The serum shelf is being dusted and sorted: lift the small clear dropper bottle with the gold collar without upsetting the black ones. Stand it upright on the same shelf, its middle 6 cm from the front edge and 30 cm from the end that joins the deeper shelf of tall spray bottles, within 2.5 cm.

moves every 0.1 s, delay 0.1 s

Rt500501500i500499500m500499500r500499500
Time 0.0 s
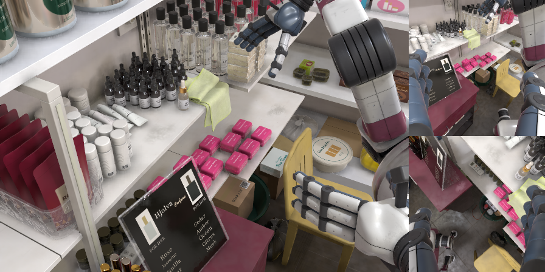C539 R532627485443579478461497592126t500425645i523574647m500574647r477574647e568590418 L551612359478525594598503522126t500576645i523426647m500426647r477426647e613632252

R498502501500502500500t500509500i500491500m500491500r500491500
R494505503500505500500t500512500i500488500m500488500r500488500e489507498
R487510505500509499500t500511499i500489499m500489499r500489499e476516496
R479517508499514498500t500508499i500490499m500490499r500490499e471522494
R473522511499519498500t500507500i500489500m500489500r500489500e473524491
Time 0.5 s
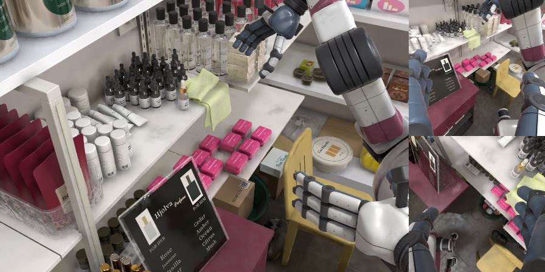C539 R528630487442580484471498596106t500437645i523560647m500560647r477560647e563593417 L551612359478525594598503522126t500576645i523426647m500426647r477426647e613631252

R469524513499523498500t500506500i500488500m500488500r500488500e474527489
R467526514500524498500t500507500i500495500m500495500r500495500e474530488
R465527515500525498500t500507500i500495500m500495500r500495500e474533488
R465527514500525499500t500508499i500496500m500496500r500496500e476533489
R467526514500524499500t500502500i500499500m500499500r500499500e479533491
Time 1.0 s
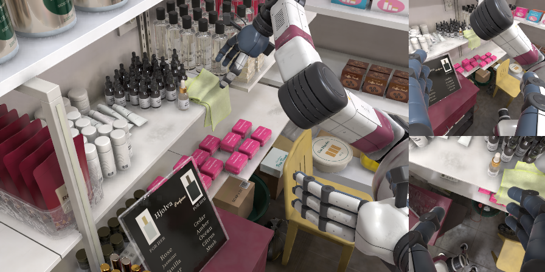C539 R511644495444582508514500599085t500446645i523548647m500548647r477548647e548608413 L551612359478525594598503522126t500576645i523426647m500426647r477426647e613631252

R470523512500522499500t500507500i500494500m500494500r500494500e481531495
R475519511500519499500t500502500i500499500m500499500r500499500
R481516508500514499500t500504500i500499500m500499500r500499500
R486511505500509500500t500511500i500495500m500495500r500495500
R494505503500505500500t500502500i500501500m500501500r500501500
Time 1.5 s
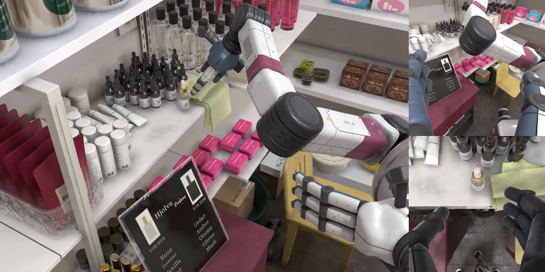C539 R498655501452584525546500589076t500451645i523545647m500545647r477545647e539623410 L551612359478525594598502522126t500576645i523426647m500426647r477426647e613632252

R498501501
hold
Ri500501500m500501500r500501500
Rt500500499i500499500m500499500r500499500
R498501501t500509500i500491500m500491500r500491500
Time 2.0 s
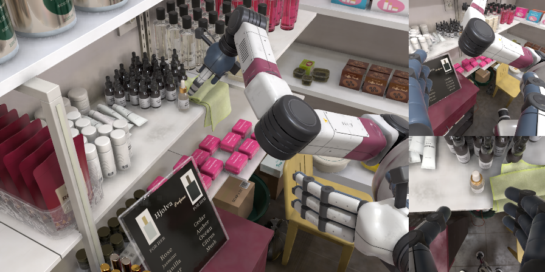C539 R497656502452584526548500587074t500453645i523545647m500545647r477545647e538625410 L551612359478525594598503522126t500576645i523426647m500426647r477426647e613632252

R493505503t500504500i500497500m500497500r500497500
R486512507500500499500t500515499i500492500m500492500r500492500
R480518510499500498500t500505500e488512513
R479520510499500498500t500504500
R481521509499500498500t500511498i500493499m500493499r500493499
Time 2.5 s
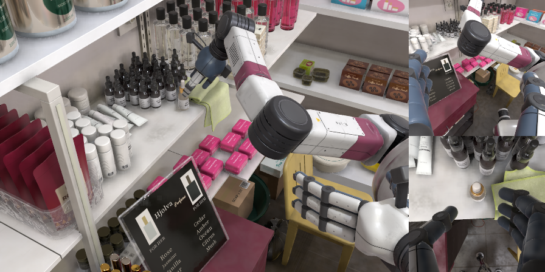C539 R490661505454585525548500587055t500464645i523537647m500537647r477537647e535628414 L551612359478525594598503522126t500576645i523426647m500426647r477426647e613632252

R485518507499500499500t500499500i500499500m500499500r500499500
R489515505499500499500t500498500
R493512503
R496509502
R498505501500500500500
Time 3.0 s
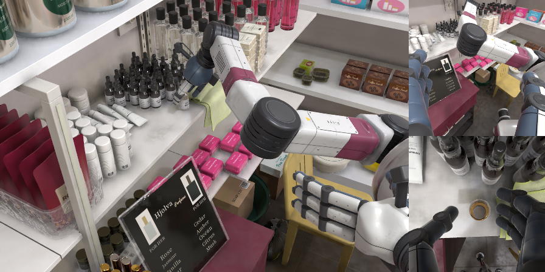C539 R484670508456587524549500587053t500464645i523535647m500535647r477535647e532632419 L551612359478525594598503522126t500576645i523426647m500426647r477426647e613632252

hold
hold
Rt500501500i500499500m500499500r500499500
Rt500509500i500491500m500491500r500491500
Rt500512500i500488500m500488500r500488500
Rt500512500i500488500m500488500r500488500
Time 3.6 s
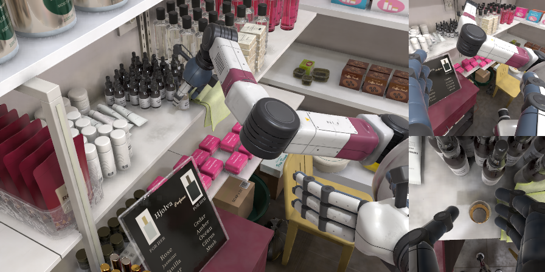C539 R483671509457587524549500587045t500467645i523530647m500530647r477530647e531632419 L551612359478525594598503522126t500576645i523426647m500426647r477426647e613632252

Rt500512500i500488500m500488500r500488500
Rt500500499i500501500m500500499r500501500
Rt500500499i500502499m500501499r500502499
Rt500503498i500502499m500499498r500502499
Rt500509498i500495499m500494499r500495499
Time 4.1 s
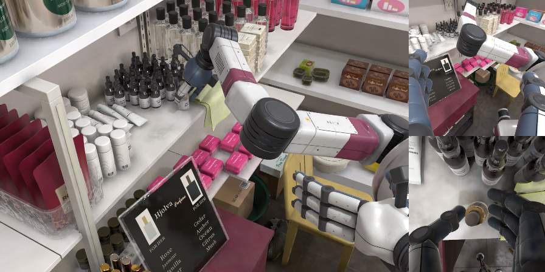C539 R483671509456587524549500587030t500476644i523523646m500523646r477523646e531632419 L551612359478525594598503522126t500576645i523426647m500426647r477426647e613632252

R500497500t500507499m500495500
R500494500t500503500i500497500r500497500e499501502
R500487499t500502500i500499500m500494499r500499500
R500481498i500499500m500493498r500499500
R500479496t500504499m500493498
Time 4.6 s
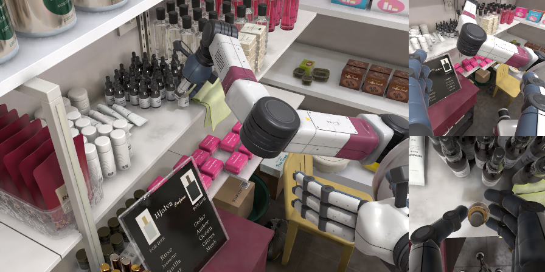C539 R483667508456587524549500587026t500479644i523518646m500523647r477518646e531632420 L551612359478525594598503522126t500576645i523426647m500426647r477426647e613631252

R500483495t500505499i500498500r500498500
R500490495t500506498m500493498
R500496498
Rt500507498i500498500m500491498r500498500
R500500500
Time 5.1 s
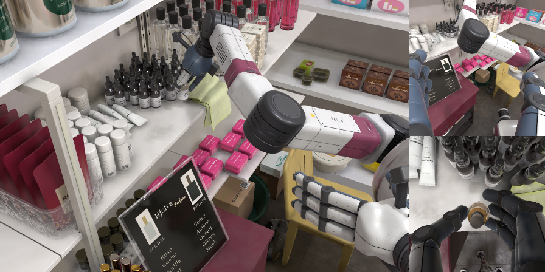C539 R483661507457587524549500587025t500480644i523516646m500522647r477517646e533628419 L551612359478525594598503522126t500576645i523426647m500426647r477426647e613632252

hold
R498500497m500490497r500498499
R496500494500499500500
R492500487500498500500e500505494
R487500480500497500500e501507490
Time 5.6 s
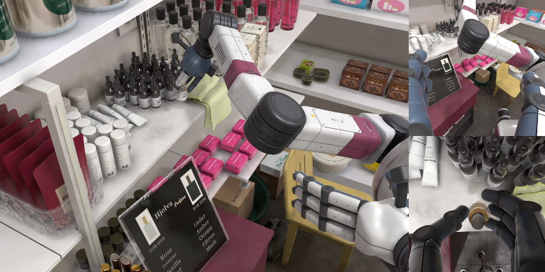C539 R482661505456587524548500588025t500480644i523515646m500522647r477516646e533628418 L551612359478525594598503522126t500576645i523426647m500426647r477426647e613631252

R483500475500496500500
R482499473500496500500
R482500473500496500500
R484502475500496500500
R486505479500497500500e501509490
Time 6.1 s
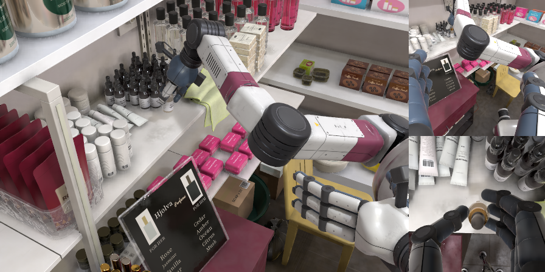C539 R472661491455587521541500591025t500480644i523515646m500522647r477516645e535630412 L551612359478525594598503522126t500576645i523426647m500426647r477426647e613631252

R489510483500497500500
R492514489
R497514495500498500500
R500513498500498500500
R500512499
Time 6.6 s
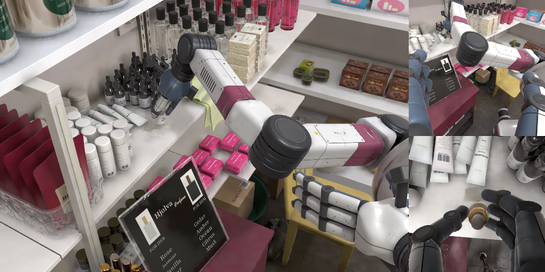C539 R468667485454587519537500593025t500480644i523515646m500522647r477516645e535635408 L551611359478525594598503522126t500576645i523426647m500426647r477426647e613632252

R499509500500499500500
R500505500
R501502500
R500501500
Rm500489497r500500501
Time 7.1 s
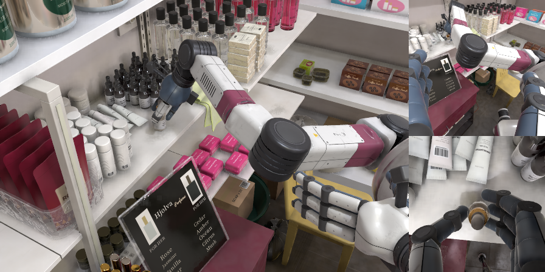C539 R468670485454587518536500593025t500480644i523515646m500522647r477516645e535636407 L551612359478525594598503522126t500576645i523426647m500426647r477426647e613632252

hold
hold
Rt500503500m500495499
Rt500499500m500501500r500500499
Rt500498500i500502500m500502500r500502499
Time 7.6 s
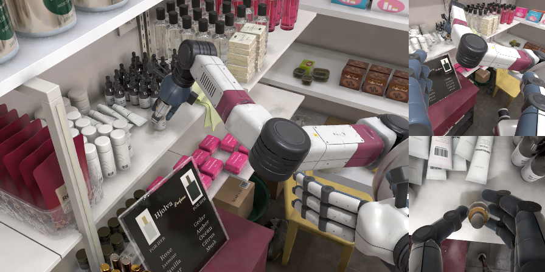C539 R468670485454587518536500593025t500480644i523515646m500523647r477516646e535636407 L551612359478525594598503522126t500576645i523426647m500426647r477426647e613632252

Rt500497500i500504500m500503500r500503500
Rt500496500i500505500m500504500r500505500
Rt500491500i500512500m500508499r500511500
Ri500511501r500511501
Ri500509501m500503500
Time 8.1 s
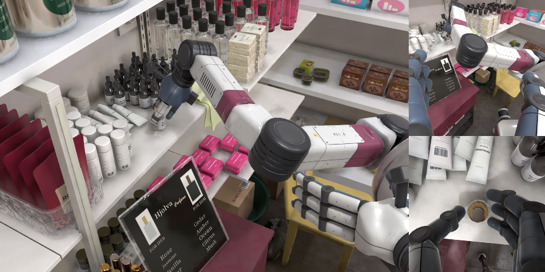C539 R468671485454587518536500593039t500473644i523523646m500529647r477524646e535636407 L551612359478525594598503522126t500576645i523426647m500426647r477426647e613632252

Rt500496501
Rm500499500r500502500
Re496512500
Ri500501500e491526502
Re489534505
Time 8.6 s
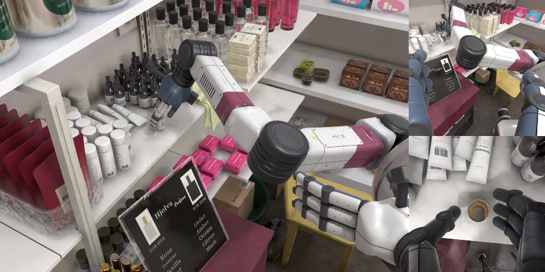C539 R468670485454587518536500593045t500468645i523530647m500531647r477530647e534638407 L551612359478525594598503522126t500576645i523426647m500426647r477426647e613632252

Re489536508
Re489536511
R500501500e490535514
R500500500t500493500i500507500m500507500r500507500e493528513
R502497500t500485500i500515500m500515500r500515500e497512507
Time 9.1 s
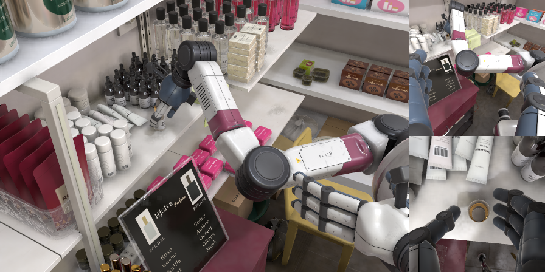C539 R468671485454587519536499593045t500468645i523530647m500531647r477530646e529657412 L551612359478525594598503522126t500576645i523426647m500426647r477426647e613632252

R504493499499499501500i500514500r500514500e500497499
R506489497500499501500e503489494
R509485496500500501500e504489493
R513480496500500502500e504489493
R518478495501500502500e504490492
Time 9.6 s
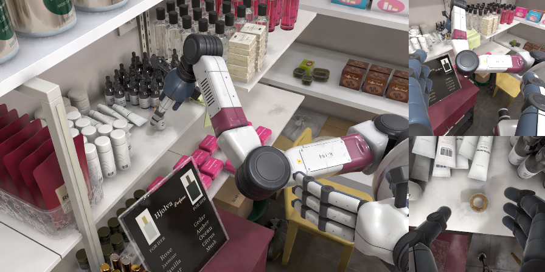C539 R471665483452586518536500593074t500454645i523545647m500545647r477545647e529657412 L551612359478525594598503522126t500576645i523426647m500426647r477426647e613631252

R521475492501500502500e506489489
R526474489501500502500e509484485
R532474489501500503500e509489486
R532478489501500502500e505499492
R527483490501500501500e502502496
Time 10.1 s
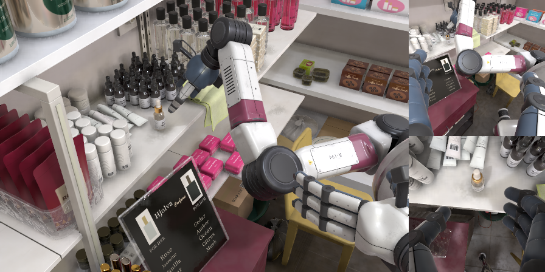C539 R485651478447583520536500593074t500453645i523545647m500545647r477545646e532651405 L551611359478525594598503522126t500576645i523426647m500426647r477426647e613631252

R521488492500500501500e500503499
R514491495e498504502
R508495498e498503503
R503499499e499502502
R500500500500500500500
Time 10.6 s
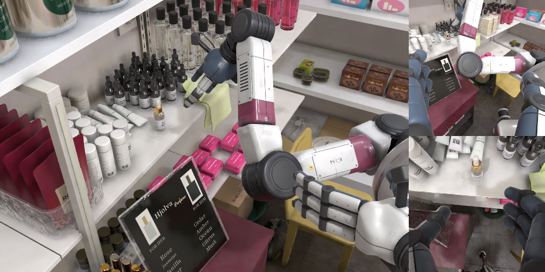C539 R494646475446582520536500593074t500453645i523545647m500545647r477545646e532652405 L551612359478525594598503522126t500576645i523426647m500426647r477426647e613631252

R500500500
hold
hold
hold
hold
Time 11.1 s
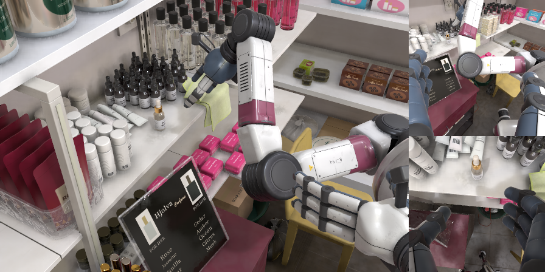C539 R494646475446582520536500593074t500453645i523545647m500545647r477545646e532652405 L551612359478525594598503522126t500576645i523426647m500426647r477426647e613631252

hold
hold
hold
hold
hold
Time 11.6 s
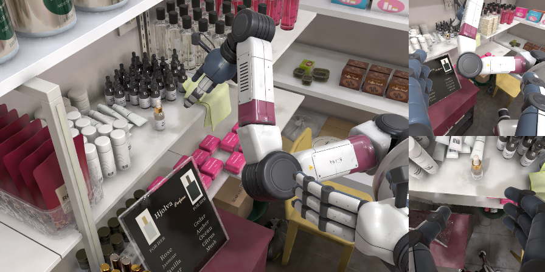C539 R494646475446582520536500593074t500453645i523545647m500545647r477545646e532652405 L551612359478525594598503522126t500576645i523426647m500426647r477426647e613631252

done
